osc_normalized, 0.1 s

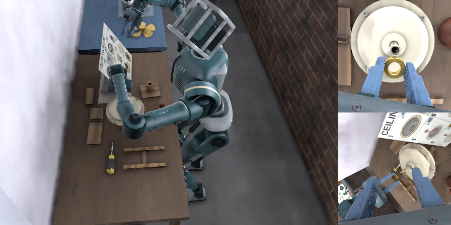R 396 -224 390, 41 58 -71, -42 -57 -71, 50. L 406 49 219, -2 -21 -98, -100 10 0, 29. Base. Camera 221 1126 1371, -3 -64 -76, -100 1 3

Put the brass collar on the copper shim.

[0.000, 0.000, 0.000, 0.000, 0.000, 0.000, 0.10, -0.003, -0.017, -0.007, -0.011, -0.008, 0.001, 1.00, 0.000, 0.000, 0.000]
